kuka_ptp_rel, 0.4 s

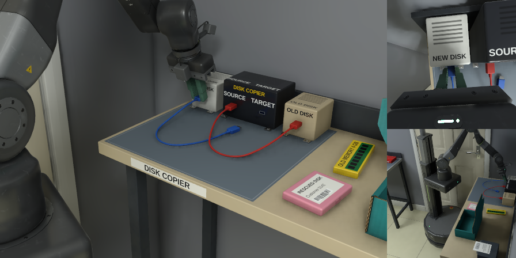R joints -32 45 88 -9 26 20, 596 238 46, 33 12 -94, 33 -94 0, 17. Torso joints 464. Camera -3 -680 454, 49 77 -42, 85 -53 0

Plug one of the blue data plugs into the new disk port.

PTP_REL {A1 0.14, A2 0.56, A3 -1.26, A4 0.33, A5 0.68, A6 -0.48}
GRIP(0.0)
